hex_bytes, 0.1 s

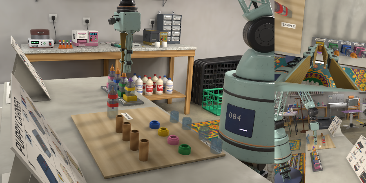R -45 247 1323, 0 100 0, -41 0 91, 19. Base. Camera 418, 1 26 96, 100 -3 0

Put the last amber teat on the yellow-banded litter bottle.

7BA80283F800800800ED2800800800
